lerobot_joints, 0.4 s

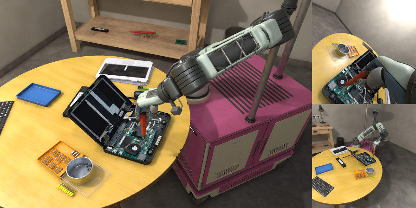R joints 72 -48 90 98 10 62 58, 695 312 949, 3 -12 -99, 81 -58 10, 3, tips 14 33 104, 16 62 108, 3 35 53, -8 32 49, -18 32 45. Camera 917 862 1523, -32 -68 -66, -91 42 0
{"j1.pos": 72.5, "j2.pos": -47.6, "j3.pos": 89.8, "j4.pos": 97.5, "j5.pos": 9.6, "j6.pos": 62.0, "j7.pos": 57.8, "grip.pos": 4, "thumb_x.pos": 13.8, "thumb_y.pos": 32.7, "thumb_z.pos": 104.0, "index_x.pos": 15.9, "index_y.pos": 61.9, "index_z.pos": 107.8, "middle_x.pos": 3.3, "middle_y.pos": 35.1, "middle_z.pos": 53.3, "ring_x.pos": -8.1, "ring_y.pos": 31.8, "ring_z.pos": 49.4, "little_x.pos": -17.6, "little_y.pos": 32.0, "little_z.pos": 45.4}

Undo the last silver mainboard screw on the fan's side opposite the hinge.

{"j1.pos": 72.6, "j2.pos": -47.8, "j3.pos": 90.1, "j4.pos": 98.0, "j5.pos": 9.9, "j6.pos": 61.4, "j7.pos": 57.9, "grip.pos": 0, "thumb_x.pos": 14.8, "thumb_y.pos": 44.8, "thumb_z.pos": 99.5, "index_x.pos": 15.9, "index_y.pos": 49.7, "index_z.pos": 105.8, "middle_x.pos": 3.9, "middle_y.pos": 34.4, "middle_z.pos": 52.9, "ring_x.pos": -8.3, "ring_y.pos": 31.7, "ring_z.pos": 49.7, "little_x.pos": -17.1, "little_y.pos": 32.0, "little_z.pos": 45.4}
